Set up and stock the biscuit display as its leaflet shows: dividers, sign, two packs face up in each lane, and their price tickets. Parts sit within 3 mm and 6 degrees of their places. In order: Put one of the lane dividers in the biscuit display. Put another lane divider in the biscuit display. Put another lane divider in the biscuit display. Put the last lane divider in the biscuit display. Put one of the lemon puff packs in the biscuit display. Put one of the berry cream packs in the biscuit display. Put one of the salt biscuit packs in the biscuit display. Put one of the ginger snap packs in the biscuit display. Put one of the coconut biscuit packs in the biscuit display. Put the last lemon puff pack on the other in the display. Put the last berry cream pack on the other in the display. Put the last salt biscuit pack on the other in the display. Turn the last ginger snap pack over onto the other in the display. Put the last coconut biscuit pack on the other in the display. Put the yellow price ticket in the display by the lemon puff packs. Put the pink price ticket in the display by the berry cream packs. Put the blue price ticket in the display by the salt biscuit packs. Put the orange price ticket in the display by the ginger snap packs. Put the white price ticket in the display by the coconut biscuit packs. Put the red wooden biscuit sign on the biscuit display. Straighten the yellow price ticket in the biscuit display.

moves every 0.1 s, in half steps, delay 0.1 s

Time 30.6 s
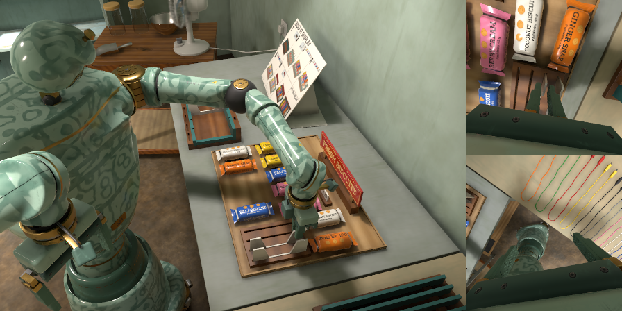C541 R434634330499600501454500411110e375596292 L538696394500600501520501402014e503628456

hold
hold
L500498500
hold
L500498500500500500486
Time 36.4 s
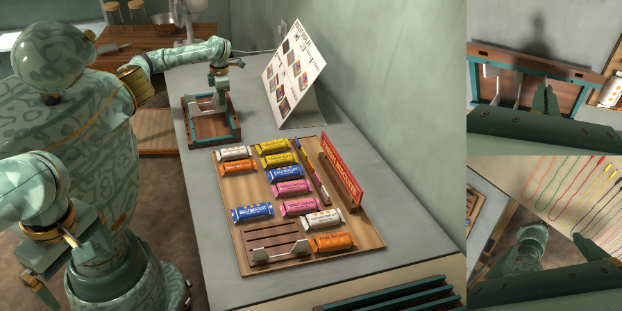C541 R434634331499600501454500411110e375596292 L485687538500600501519500402003e415648546

L499510502e501512496
L499510502e501512496
L500510500e502508497
L500512500e505510496
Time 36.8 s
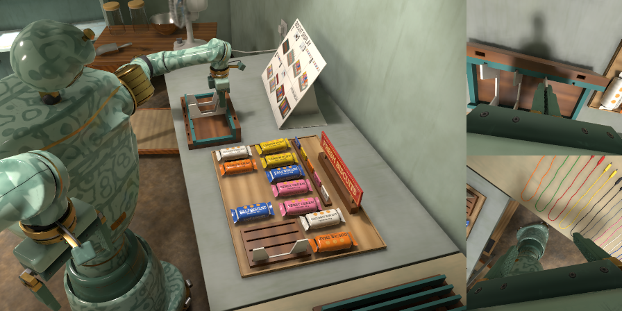C541 R434634331499600501454500411110e375595292 L485689538500600501519500402003e415650545

L500510500e502508497
L500510500e500508497
L500510500e500508497
L499510502e501510496
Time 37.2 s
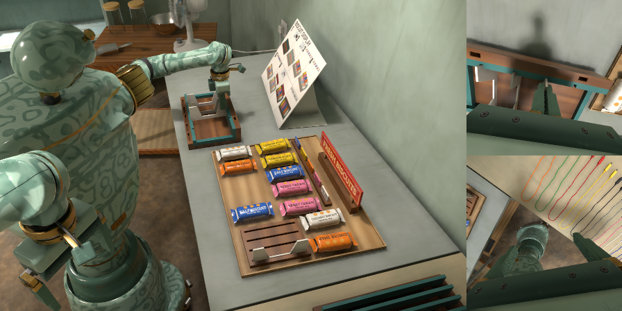C541 R434634331499600501454500411110e375596292 L486692538500600501519500402003e415652544

L500510500
L498512499
L498512499
L500510500
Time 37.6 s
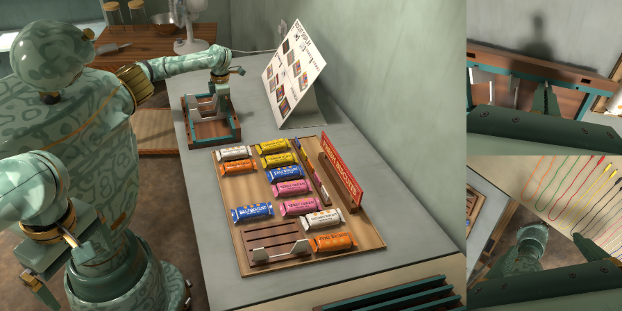C541 R434634331499600501454500411110e375595292 L486694538500600501519501402003e415654544

L500510500
L499506502
L499502502
hold
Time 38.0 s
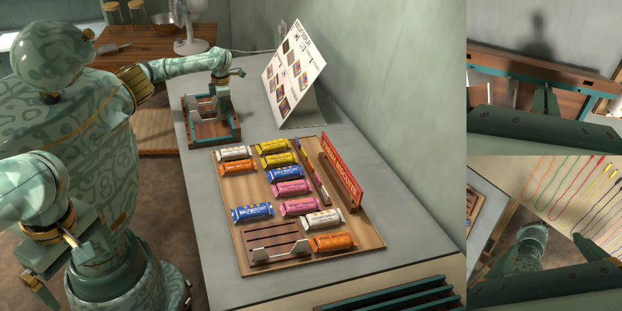C541 R434634331499600501454500411110e375595292 L486696538500600500519500402003e415655543

hold
L500500500501500498511
hold
hold
hold
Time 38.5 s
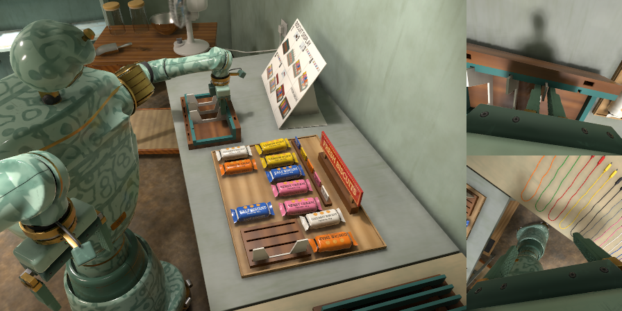C541 R434634331499600501454500411110e375595292 L486696538500600501519501402014e415655543

hold
hold
L498484499
L498458499e504474511
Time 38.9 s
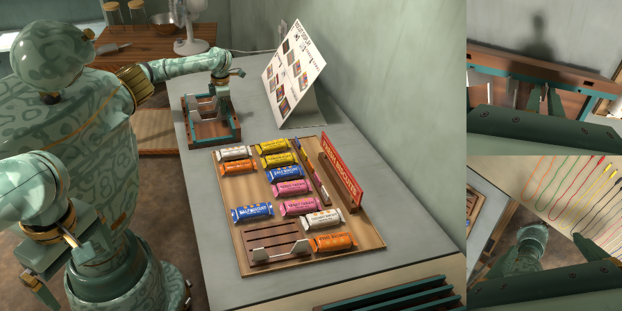C541 R434634331499600501454500411110e375595292 L486696538500600501519501402014e415655543

L504436488e514454518
L511428466499500502500e526438522
L520440437e540440520
L529468414e555458514
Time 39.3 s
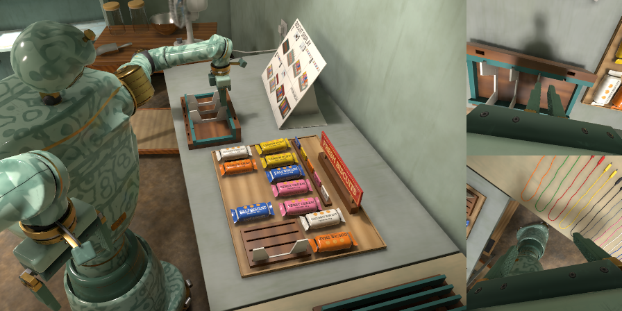C541 R434634331499600501454500411110e375596292 L487682533500600501519501402014e417646546

L533488402e570468507
L534498398e576476502
L534502398e585474496
L534502398e590474490
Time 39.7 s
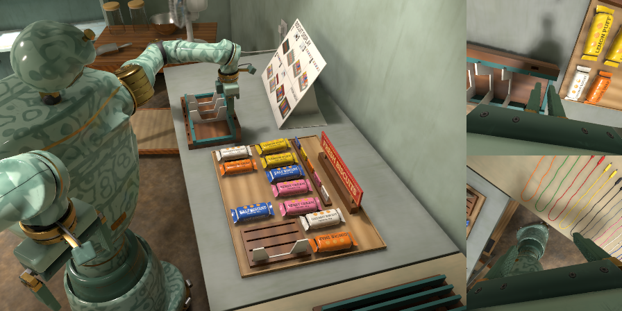C541 R434634331499600501454500411110e375596292 L495680512500600501519501402014e432638548

L535504396e596474482
L537502398
L535502399
L534502398497500500500
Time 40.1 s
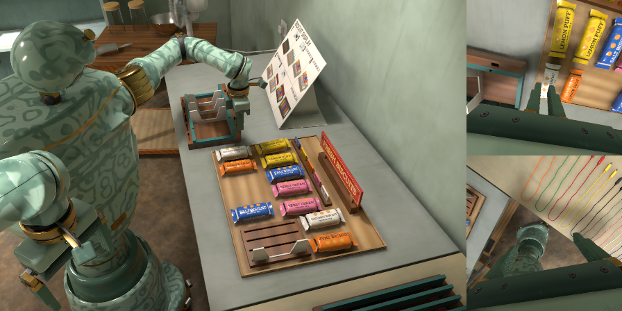C541 R434634331499600501454500411110e375596292 L503680490500600502519502402014e453631545

L535502396
L537502398
L535502399
L537500398e581470421
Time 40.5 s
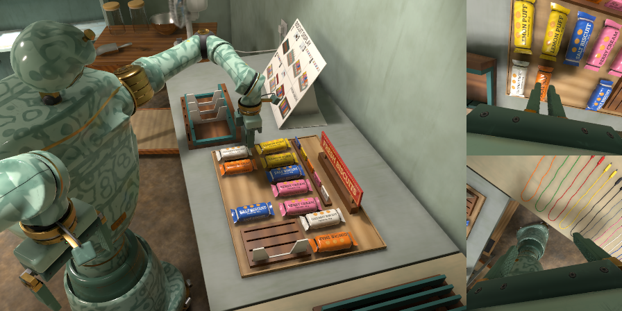C541 R434634331499600501454500411110e375596292 L510681467499600501519501402014e475624533

L537500398e573468415
L537500398e565478413
L535502399e557486410
L535502399
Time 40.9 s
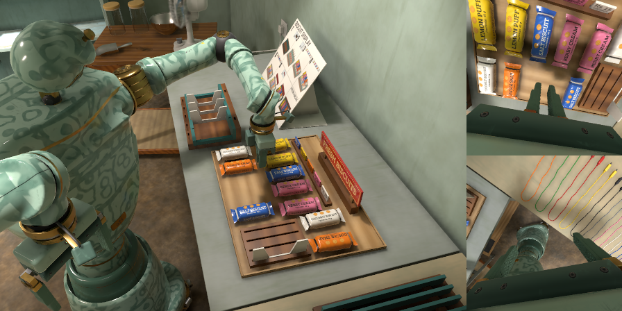C541 R434634331499600501454500411110e375596292 L518682445499600501519501402014e491618514

L538500399
L537502398
L535502399
L537502398
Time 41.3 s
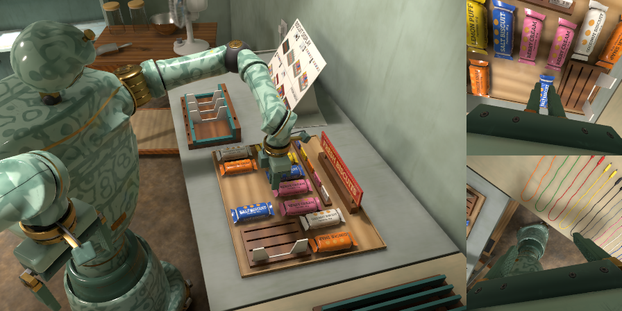C541 R434634331499600501454500411110e375596292 L526682423499600501519501402014e501617493

L538500399497500498500
L538502399
L537506403
L534510411
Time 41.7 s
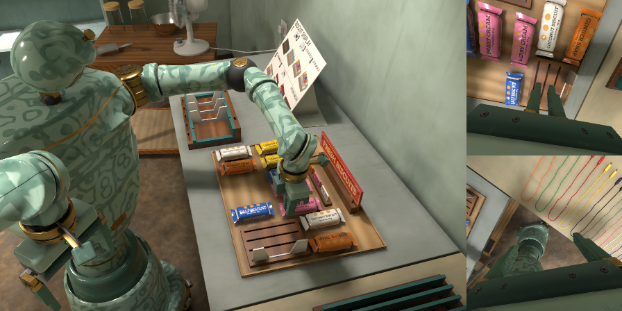C541 R434634330499600501454500411110e375596292 L533683401499600501519501402014e504618469

L528516426
L522524451
L514522475
hold
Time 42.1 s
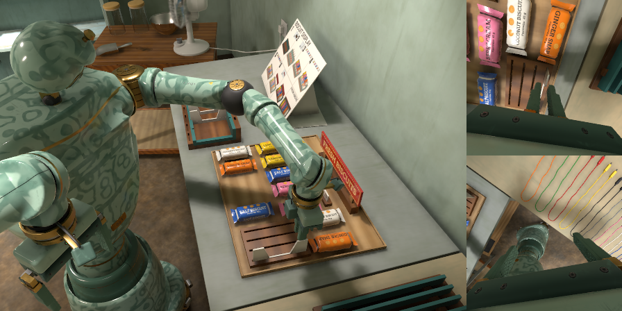C541 R434634330499600501454500411110e375596292 L538688387499600501519501402014e501624449

hold
hold
hold
hold
hold
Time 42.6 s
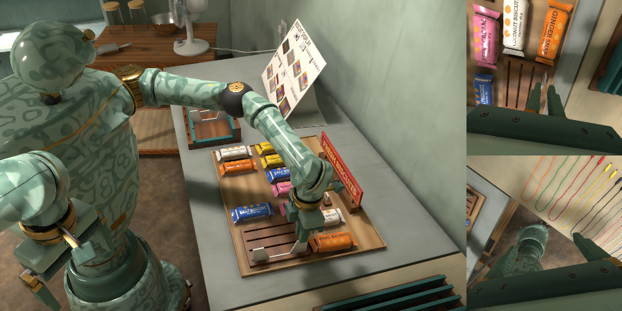C541 R434634330499600501454500411110e375596292 L539688386500600500519500402014e501625448

L502498501
hold
hold
hold
L499516502
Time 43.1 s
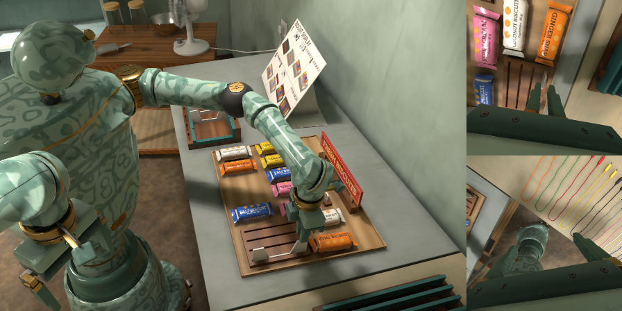C541 R434634330499600501454500411110e375596292 L539688386500600500519500402014e501625447

L499532502503500500500
L500536500
L498534499
L500526500
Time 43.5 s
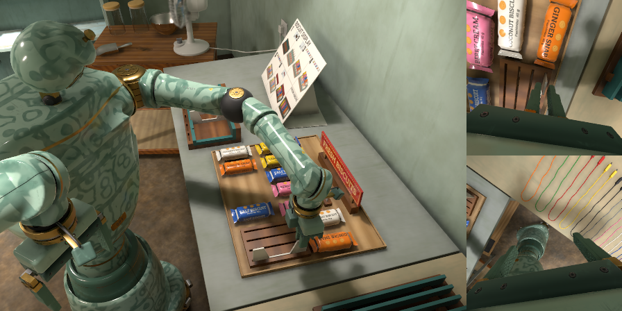C541 R434634330499600501454500411110e375596292 L539695386500600501519501402014e500628446

L499518502
L500508500
hold
hold
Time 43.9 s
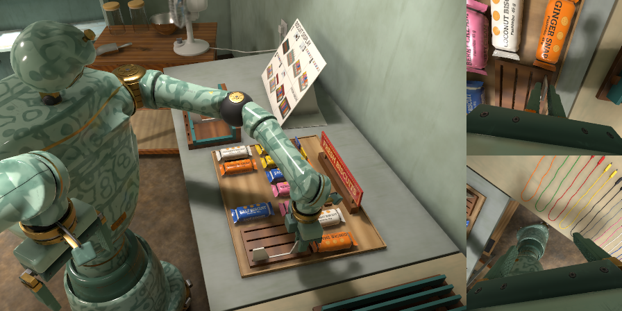C541 R434634330499600501454500411110e375596292 L539698386500600501519501402014e500630445

hold
hold
L499498502500500500486
hold
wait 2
